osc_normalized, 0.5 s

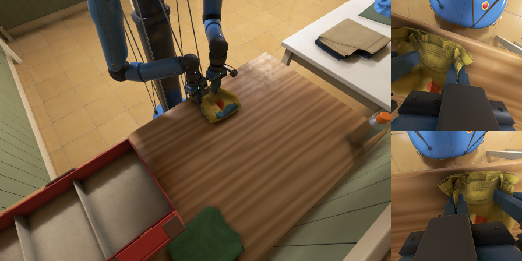R 268 -45 823, 9 11 -99, -4 99 10, 8. L 275 56 824, 9 -11 -99, -3 99 -11, 8. Base. Camera 756 -438 1574, -42 30 -86, 65 76 -5

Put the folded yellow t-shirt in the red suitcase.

[0.102, -0.002, 0.238, 0.020, 0.002, -0.007, 0.92, 0.099, -0.004, 0.228, -0.035, 0.024, -0.002, 0.90, 0.000, 0.000, 0.000]
